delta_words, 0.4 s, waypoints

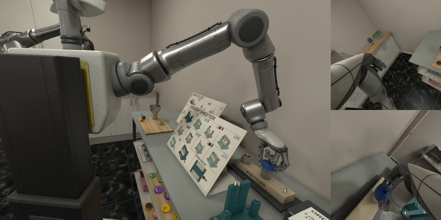R 447 373 527, 0 100 0, 52 0 -85, 44, tips 14 20 134, 25 81 135, 6 80 135, -11 44 68. L -542 -31 1129, 0 100 0, -7 0 -100, 104, tips 9 10 133, 25 -112 135, 7 -113 135, -11 -113 131. Base. Camera 491, 1 29 96, 100 -4 0

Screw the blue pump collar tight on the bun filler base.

R near 1 cw 51 close 14t500510498i500495499m500495499r500501495 L right 1 tipaway 0 B500500500
